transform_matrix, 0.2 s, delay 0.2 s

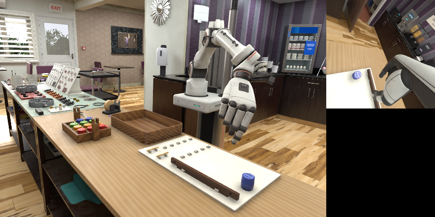R 624 597 973, 11 -18 -98, 80 59 -2, 32, tips 21 30 177, 22 103 178, 9 62 105, -14 57 94, -30 55 84. Base. Camera 1314 938 1248, -68 -69 -25, -72 70 3
matrix: -0.584 0.805 0.107 0.624 0.786 0.593 -0.175 0.597 -0.205 -0.018 -0.979 0.973; gripper: 0.032; thumb: 0.021 0.030 0.177; index: 0.022 0.103 0.178; middle: 0.009 0.062 0.105; ring: -0.014 0.057 0.094; little: -0.030 0.055 0.084
base: 0.000 0.000 0.000

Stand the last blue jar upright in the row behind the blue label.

matrix: -0.692 0.709 0.136 0.615 0.691 0.705 -0.160 0.662 -0.209 -0.017 -0.978 0.899; thumb: 0.021 0.029 0.177; index: 0.021 0.103 0.178; middle: 0.009 0.062 0.106; little: -0.029 0.055 0.083
